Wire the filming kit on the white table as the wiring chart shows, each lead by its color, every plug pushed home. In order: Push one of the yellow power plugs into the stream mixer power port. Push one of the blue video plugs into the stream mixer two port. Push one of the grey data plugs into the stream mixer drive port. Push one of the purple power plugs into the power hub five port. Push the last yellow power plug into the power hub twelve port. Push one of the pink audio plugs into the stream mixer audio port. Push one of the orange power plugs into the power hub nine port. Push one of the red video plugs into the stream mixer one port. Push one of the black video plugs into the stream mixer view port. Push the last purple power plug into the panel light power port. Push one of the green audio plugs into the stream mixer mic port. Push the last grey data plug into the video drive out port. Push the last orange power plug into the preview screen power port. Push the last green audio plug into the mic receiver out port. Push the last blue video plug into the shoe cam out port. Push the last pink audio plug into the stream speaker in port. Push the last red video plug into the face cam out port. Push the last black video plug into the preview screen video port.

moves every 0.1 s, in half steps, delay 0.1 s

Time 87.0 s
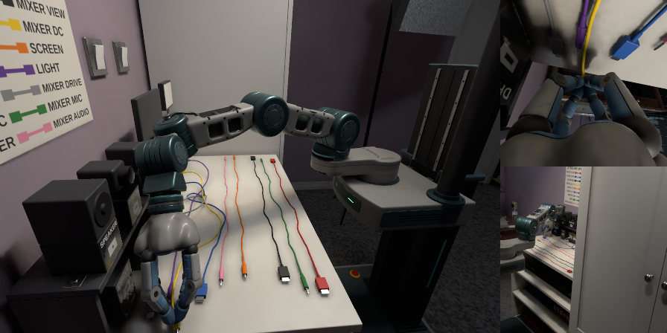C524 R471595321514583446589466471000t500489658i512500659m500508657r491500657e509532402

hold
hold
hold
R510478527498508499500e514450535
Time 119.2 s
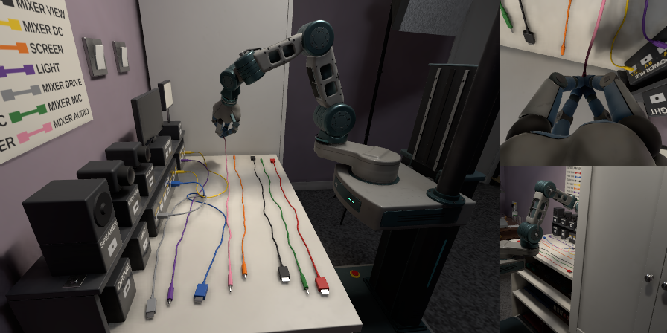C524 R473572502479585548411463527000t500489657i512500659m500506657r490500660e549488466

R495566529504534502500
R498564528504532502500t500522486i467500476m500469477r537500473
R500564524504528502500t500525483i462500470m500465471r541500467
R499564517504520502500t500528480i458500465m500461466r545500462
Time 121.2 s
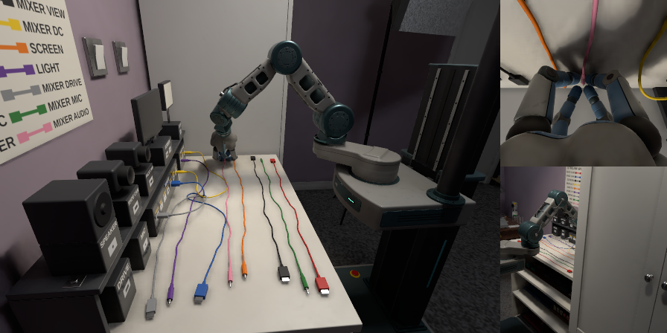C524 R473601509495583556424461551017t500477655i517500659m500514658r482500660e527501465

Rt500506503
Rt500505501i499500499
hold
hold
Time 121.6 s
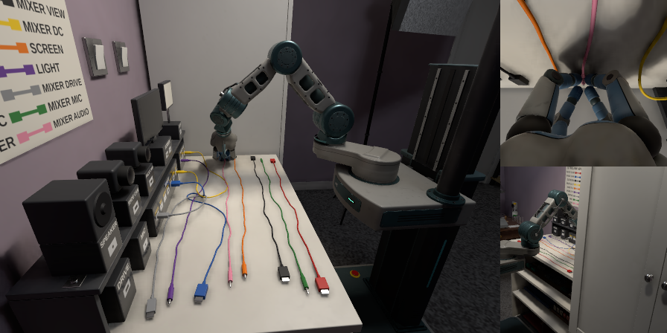C524 R473601509495583556424461551014t500483658i516500658m500516657r484500658e527501465

Rt500501500
hold
hold
hold
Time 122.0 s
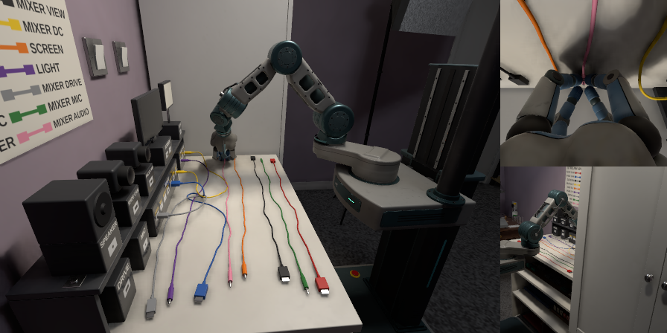C524 R473601509495583556424461551013t500484658i516500658m500516657r484500658e527501465

R500502504
R500502509
hold
hold
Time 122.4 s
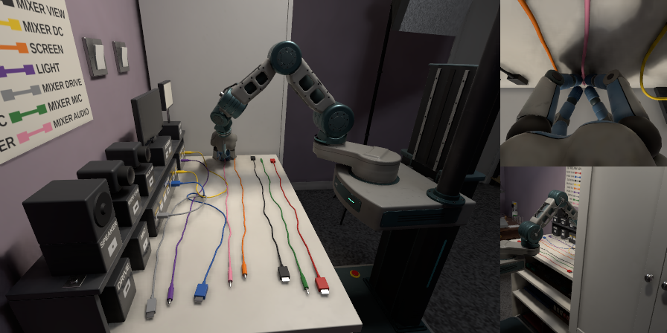C524 R473601511495583556424461552013t500484658i516500658m500516657r484500658e527501465

Rt500500499
hold
hold
Rt500504500i495500500m500496500r505500500
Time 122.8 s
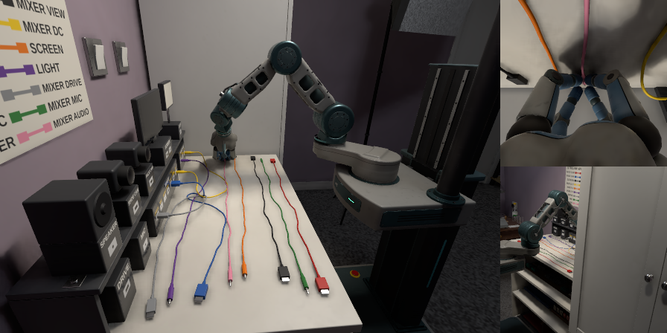C524 R473601511495583556424461551013t500484657i516500658m500516657r484500658e527501465

hold
Ri495500500m500495500r505500500
Rt500505500i494500499m500495500r505500500
Rt500505500i493500499m500495500r506500500
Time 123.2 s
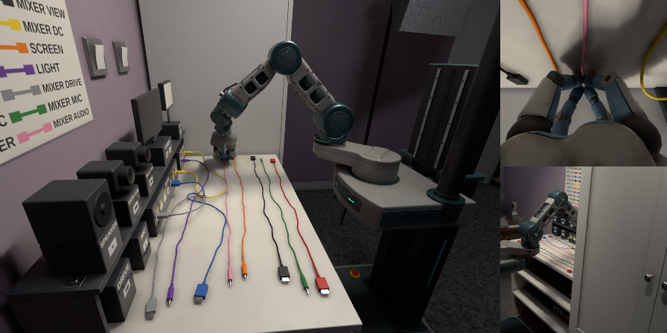C524 R473601510495583556424461551007t500487658i513500659m500512658r488500658e527501465

Rt500506500i492500499m500494500
Rt500504499i495500498m500497499r504500498
Rt500517490i474500484m500475485r526500484
Rt500531478i456500464m500458465r543500464
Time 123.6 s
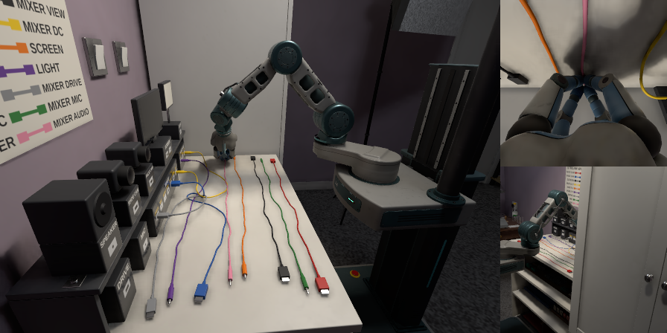C524 R473601510495583556424461551004t500488659i512500660m500511659r489500659e527501465

R499502502t500539468i447500447m500449448r552500447
R499494502t500538469m500451450r551500448
R499484502r550500449
R500468500t500535474i452500456m500456459r546500458
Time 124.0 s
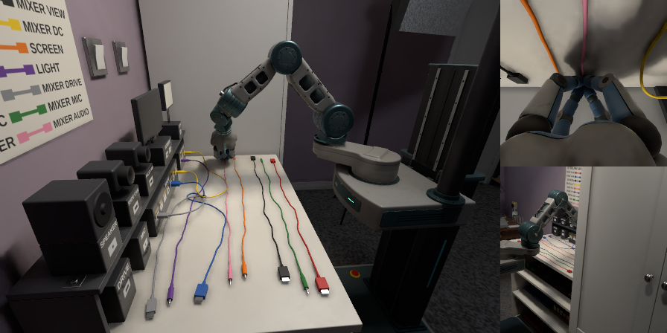C524 R472600511495583555424461551000t500489659i511500659m500508658r492500658e527501465

R501458498t500530479i457500465m500461468r540500467
R500470500t500525484i464500474m500468476r534500475
R500488500t500521487i469500479m500472481r529500480
hold
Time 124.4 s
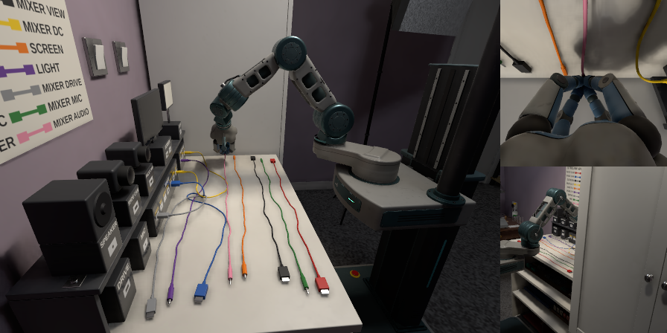C524 R473594511495583555424461551001t500489659i511500659m500509658r492500659e530498465

R500500500
hold
R499486497500494500500
R500458491500484500500e535482505
R502446486500476500500
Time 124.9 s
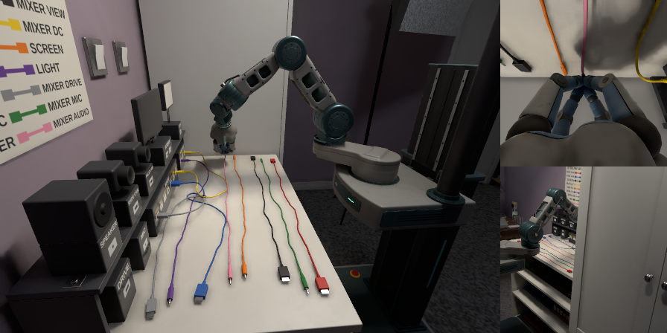C524 R472593510494583555423461550001t500489659i511500659m500509658r491500659e531497465

R503456484498468499500t500523486i466500477m500469479r532500478
R500468480499464497500t500527483i462500471m500465473r537500472
R499470479499462497500t500530479i457500465m500461467r541500466
R499470479498462499500t500533476i454500460m500457462r544500460
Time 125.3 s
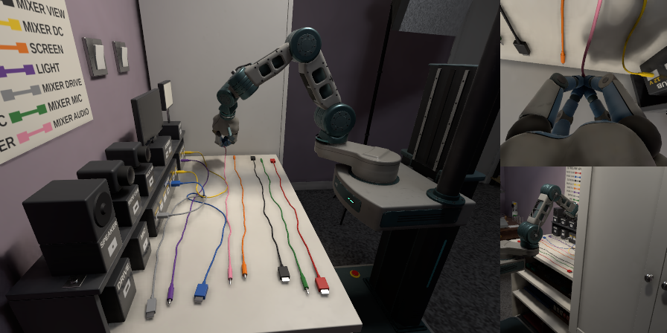C524 R472583507482583552414461532001t500489659i511500659m500509658r492500659e542492467

R500470482498462499500t500536472i450500453m500454456r547500454
R500470480498462499500t500538469i448500447m500451450r550500448
R500470480498462499500
R500470480496462498500
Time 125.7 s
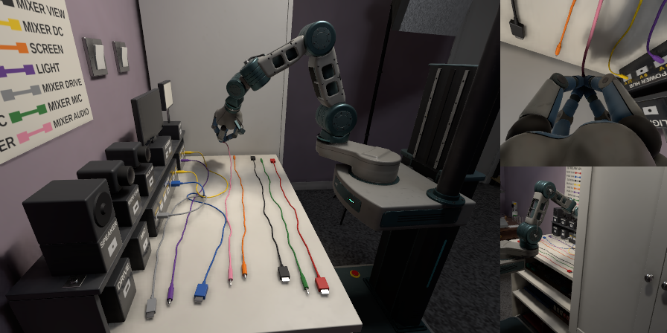C524 R472577502469584545408462507000t500489659i511500659m500508658r492500658e552487470

R500470482496462498500
R500470482498462499500
R498470481498462499500
R498470477498462499500
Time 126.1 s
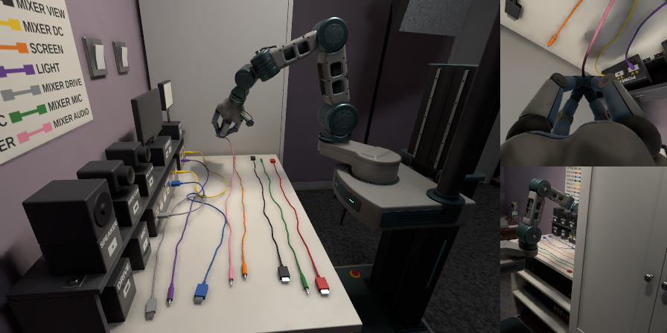C524 R471570498459585533409463481000t500489659i511500659m500508658r492500658e562485473

R498472471498462499500
R498478448498462499500
R495486420498464499500t500536471i449500451m500453454r548500452
R494492400500466500500t500532477i454500461m500458463r543500462
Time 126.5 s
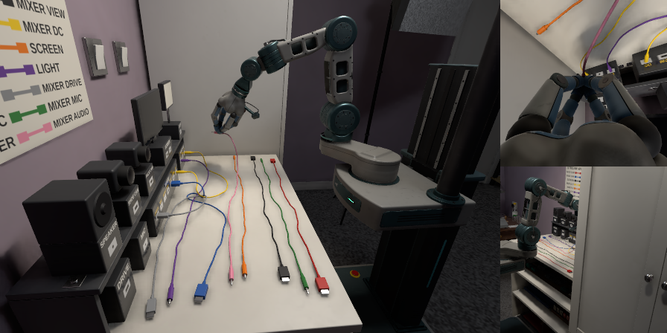C524 R471565490452585520418463457000t500489659i511500659m500508658r492500658e569484475

R493494393500466500500t500527482i461500470m500464472r537500471
R494494391500466500500t500522487i468500478m500471480r530500479
R493494393498466499500t500521487i469500479m500472481r529500480
R494498391499466497500
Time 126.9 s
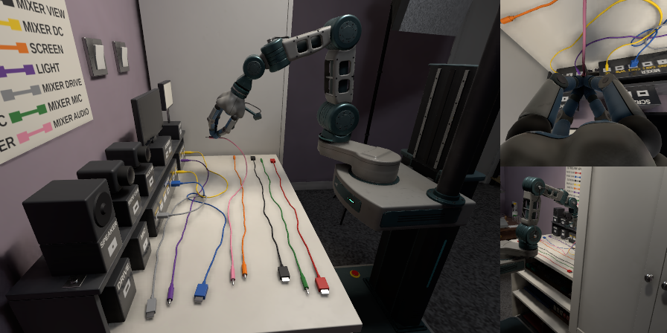C524 R469563468448585507431463438001t500489659i511500659m500509658r492500659e570483472

R495500394500470500500
R497514395500478500500
R499532398500492500500
R499548402500502500500
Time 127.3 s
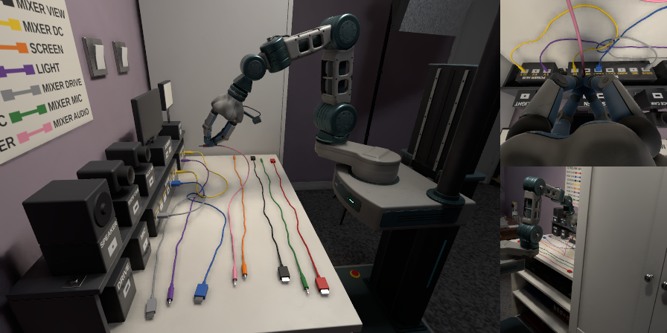C524 R468564445448585496446464424001t500489659i511500659m500509658r491500659e566483468

R501552403500506500500
R500556407500508500500e449514443
R492560410499508502500t500525484i464500474m500467475r534500474
R472564427t500528481i460500468m500463470r539500469
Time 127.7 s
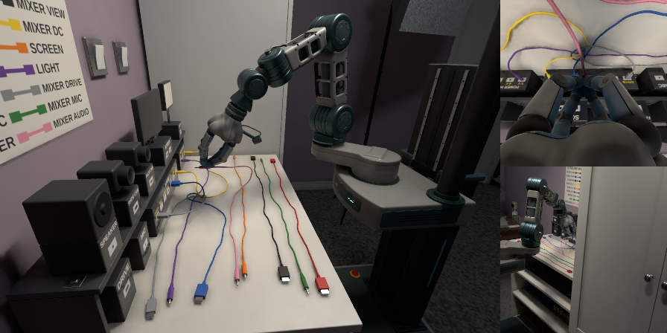C524 R468575424449586498443464426001t500489659i511500659m500509658r491500659e557485456

R446566446t500531478i456500463m500459465r543500464
R429558467t500534475i452500457m500455459r546500458
R428538484t500537471i449500450m500452453r549500451
R442518492t500538469i448500447m500451450r550500448
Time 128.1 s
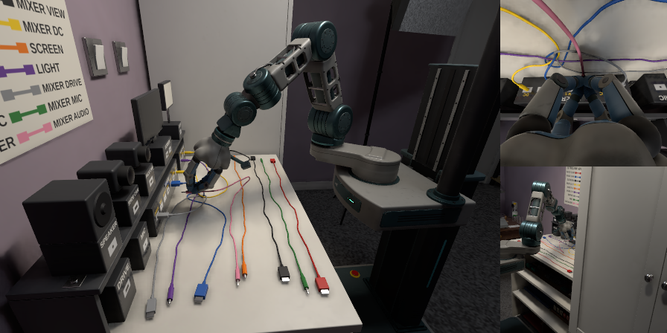C524 R458588412448586499442464427000t500489659i511500659m500508658r492500659e542491443

R461506497
R475500501
R485498499t500536471i450500451m500453454r548500452
R489498499500502500500t500532477i454500461m500458463r543500462
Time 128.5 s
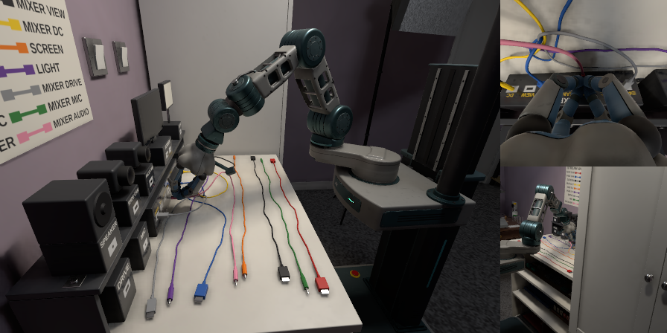C524 R449591410448585499442464427000t500489659i511500659m500508658r492500658e535495440

R489498499t500527482i461500470m500464472r537500471
R488498501t500522487i468500478m500471480r530500479
R487498500t500525484i464500474m500468476r534500475
R487498500499500502500t500528481i460500468m500463470r538500469
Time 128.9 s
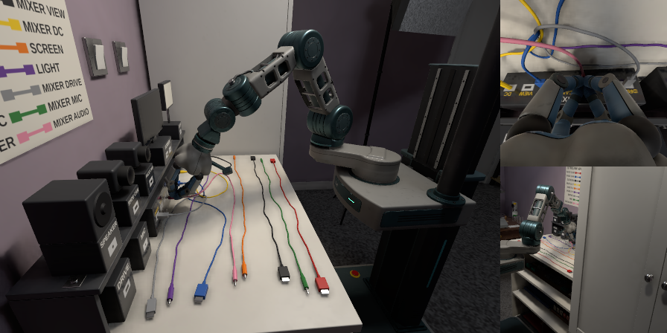C524 R448591410449586499441464428001t500489659i511500659m500509658r492500659e534496439

Rt500531478i456500463m500459465r543500463
Rt500534475i452500457m500455459r546500458
Rt500537471i449500450m500452453r549500451
Rt500538469i448500447m500451450r550500448
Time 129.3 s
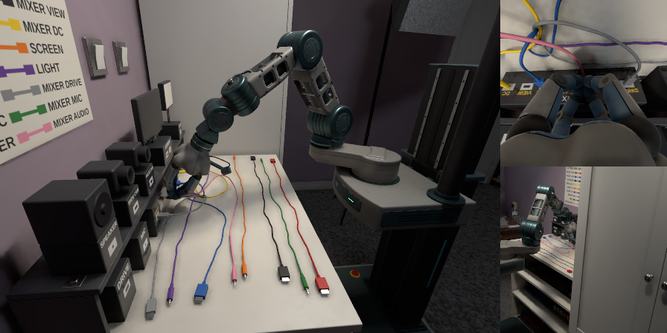C524 R447591410449586499441464428000t500489659i511500659m500508658r492500659e533496439

hold
R488498501
R485498499
R482498500
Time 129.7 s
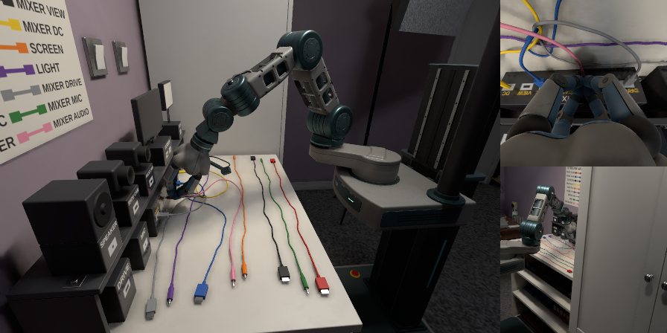C524 R447591410449586499441464428000t500489659i511500659m500508658r492500659e533496439

R480498500
R476496500
R478496499
R476496500
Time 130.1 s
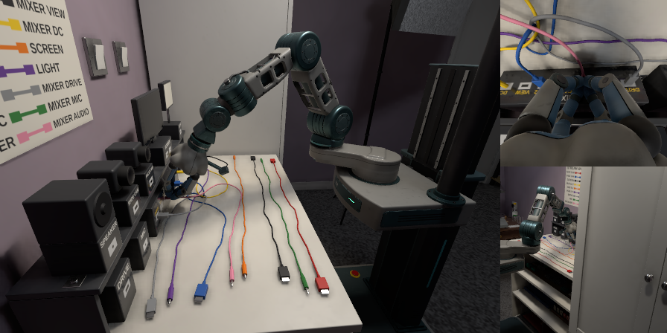C524 R445591410450586499441465428000t500489659i511500659m500508658r492500659e532497438

R473496501
R471494500
R473496501
R482496500
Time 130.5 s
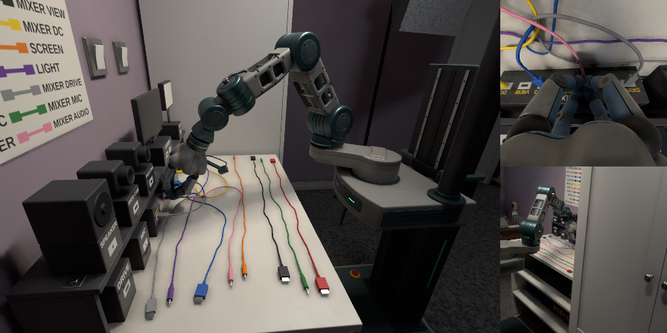C524 R445591410451587500440466427000t500489659i511500659m500508658r492500659e531498438

R493498501
R495500502
hold
hold
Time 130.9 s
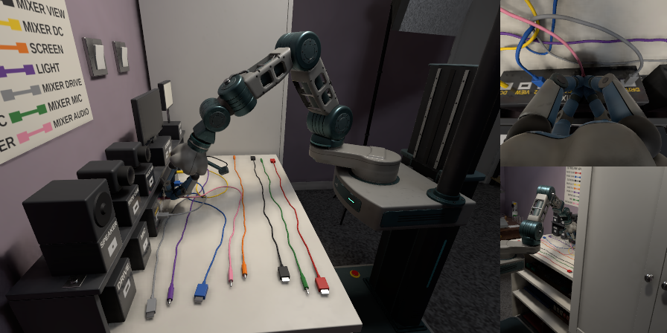C524 R445591410449586499441465428000t500489659i511500659m500508658r492500659e532497438

Rt500512491i475500484
Rt500486499i505500500
Rt500487498i507500500
R496500503t500487499
Rt500500501i502500500
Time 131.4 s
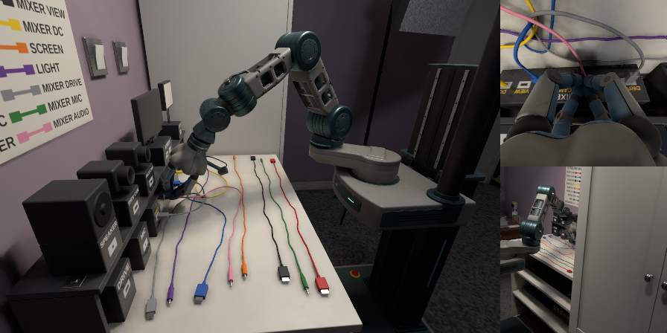C524 R444591410448586499441464428009t500480657i514500659m500508658r493500658e532497438

Rt500506501i499500499
Rt500507501i497500498
Ri495500498
Rt500502500i494500498
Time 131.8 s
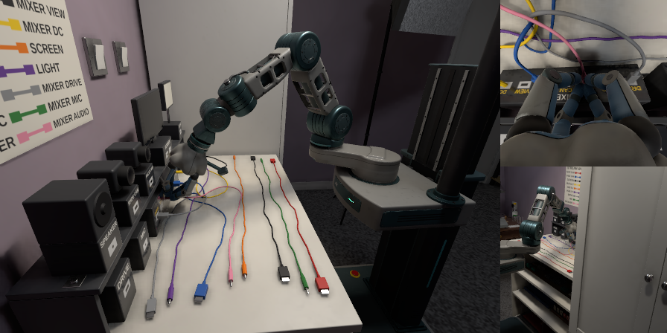C524 R444591410448585499441464428007t500482658i516500659m500508658r493500658e532497438

Ri497500499
Rt500501500i500500499
Ri501500499
hold
R506496501i501500500m500485488r517500486
R515486501501500498500m500509500r490500499
R534472507501502498500m500509500r490500499
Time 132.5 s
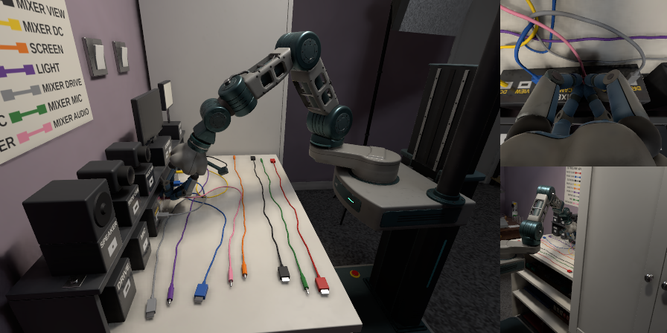C524 R445590410448585499441464428006t500484658i516500658m500509658r492500658e533497439

R559464519501506498500m500508500
R564466541500516500500
R548480567500526500500m500501500
R530496583503534499500
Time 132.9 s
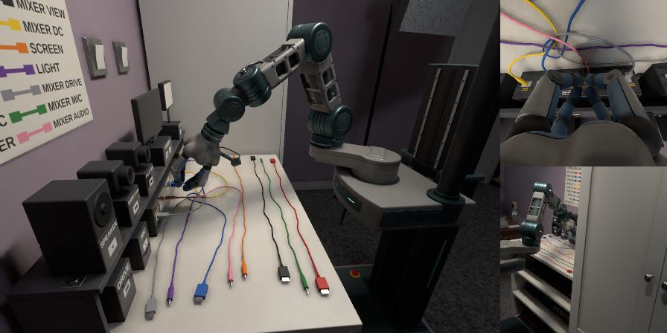C524 R455584415448586502437464431014t500484658i516500658m500517657r483500657e542491443

R524500589503538499500r501500500
R525498587502538501500r501500500
R523498588502538501500m500499500
R523498588502538501500
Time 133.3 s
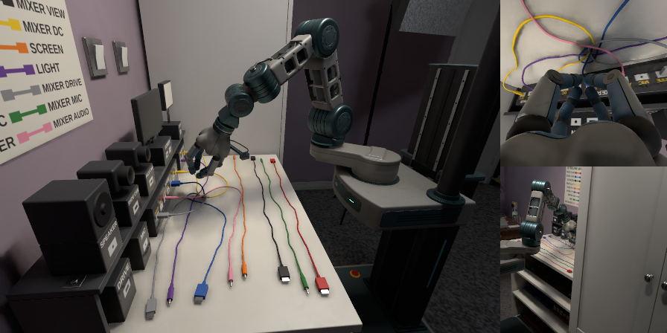C524 R461583433450585516422464449014t500484658i516500658m500517657r483500657e547488448

R523498586502536501500
R523498586502536501500
R523498588502538501500e504502524
R523500588502538501500
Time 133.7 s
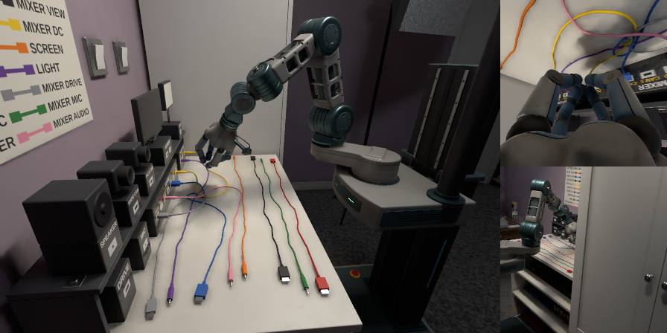C524 R466582452456585529411463472014t500484658i516500658m500516657r483500657e549487453

R524498589502538501500
R522498585502536501500
R522498585502536501500
R523498588502536501500
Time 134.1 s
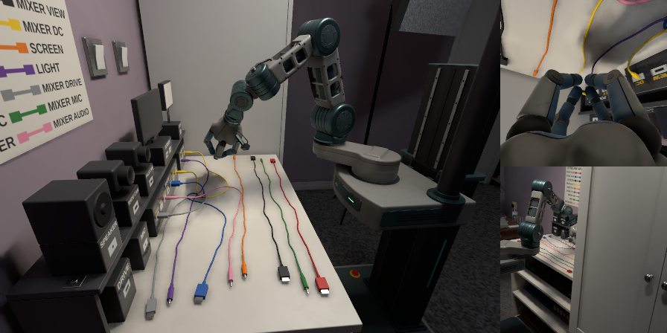C524 R472582471465584541407463497014t500484658i516500658m500516657r483500657e550487458

R522498590502538501500
R523498588502538501500
R523498588502538501500
R523498588501536503500
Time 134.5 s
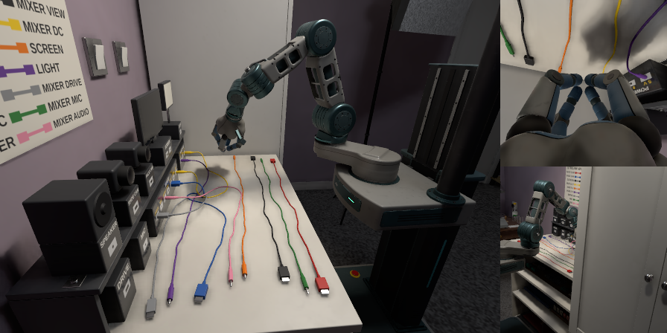C524 R477582490477584550410462522014t500484658i516500658m500516657r483500657e548488462

R523498588501536503500
R521510583502532501500
R516530574502528501500
R508534553502518501500
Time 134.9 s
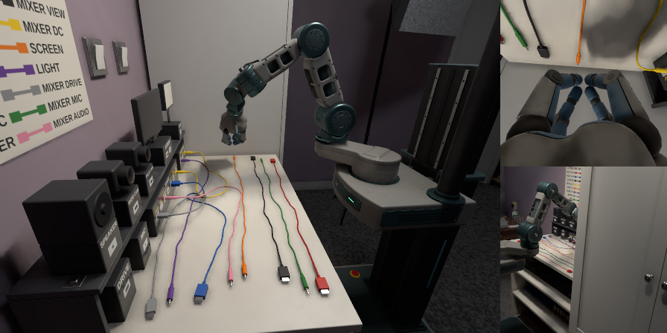C524 R482582509489583555419461544014t500484658i516500658m500516657r483500657e545489467

R504520524
hold
R501498498500500500500
hold
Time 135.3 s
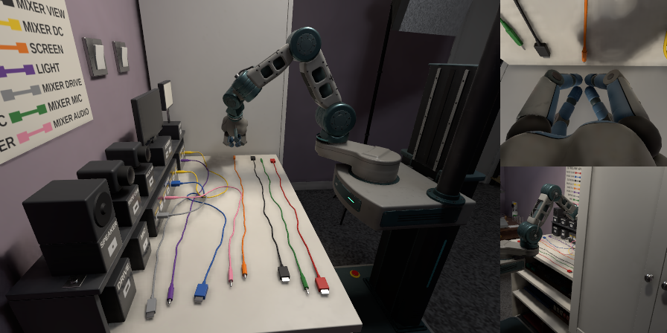C524 R483587516494583556423460550014t500484658i516500658m500516657r483500657e541492470

hold
R498538499500502500500
R498572499500504500500
R497566501500504500500
